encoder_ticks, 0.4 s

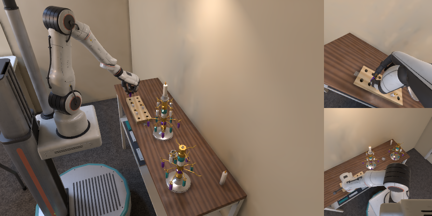R joints -45 6 137 -79 27 107, 442 293 117, -1 9 -100, 100 -4 -2, 0, tips 29 50 177, 30 82 178, 8 57 91, -14 54 84, -30 54 77. Torso joints 506. Base. Camera 170 -952 945, 30 74 -60, 93 -35 3
1535,2122,3604,1145,2360,3268,0,29,50,177,30,82,178,8,57,91,-14,54,84,-30,54,77,506,0,0,2048

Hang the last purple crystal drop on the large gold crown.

1652,2019,3616,1485,2396,2809,0,29,54,175,30,78,177,8,57,91,-14,53,83,-29,54,78,506,0,0,2048
